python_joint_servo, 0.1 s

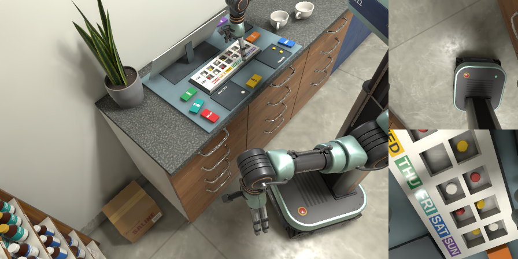R joints -27 60 108 51 -74 98, 321 -465 83, 1 -4 -100, 17 -98 5, 123, tips 0 -72 146, 12 69 148, -12 69 148. L joints 21 1 87 1 -108 90, 522 241 124, 0 0 -100, 0 -100 0, 126, tips 0 75 145, 12 -74 147, -12 -74 147. Torso joints 932. Base. Camera 651 485 918, -4 -57 -82, -96 25 -13
right.servo_j([-0.464, 1.045, 1.892, 0.889, -1.285, 1.705])
right.gripper.move(0.123)
right.move_thumb(0.000, -0.072, 0.146)
right.move_index(0.012, 0.069, 0.148)
right.move_middle(-0.012, 0.069, 0.148)
left.servo_j([0.359, 0.012, 1.521, 0.011, -1.880, 1.570])
left.gripper.move(0.126)
left.move_thumb(0.000, 0.075, 0.145)
left.move_index(0.012, -0.074, 0.147)
left.move_middle(-0.012, -0.074, 0.147)
torso.move(0.932)
base.move(0.000, 0.000, 0.000)

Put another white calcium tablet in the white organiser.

right.gripper.move(0.126)
right.move_thumb(0.000, -0.074, 0.146)
right.move_index(0.012, 0.074, 0.146)
right.move_middle(-0.012, 0.074, 0.146)
